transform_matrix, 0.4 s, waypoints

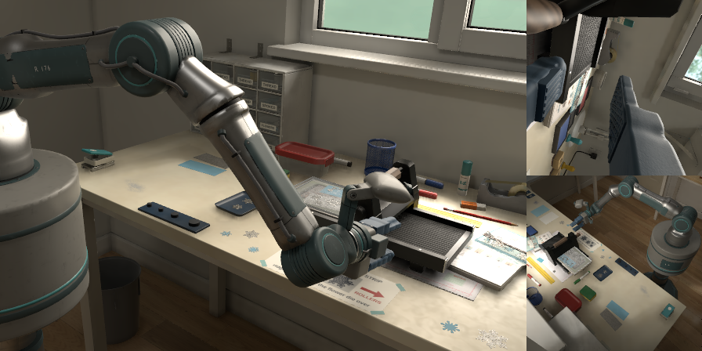R -5 -773 123, 79 -59 -16, 14 -9 99, 43. Base. Camera -864 -587 558, 93 5 -38, 7 -100 4
matrix: 0.593 0.135 0.794 -0.005 0.806 -0.091 -0.585 -0.773 -0.007 0.987 -0.163 0.123; gripper: 0.043
base: 0.000 0.000 0.000

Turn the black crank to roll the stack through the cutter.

matrix: 0.502 0.157 0.851 0.030 0.865 -0.094 -0.493 -0.739 0.003 0.983 -0.183 0.079
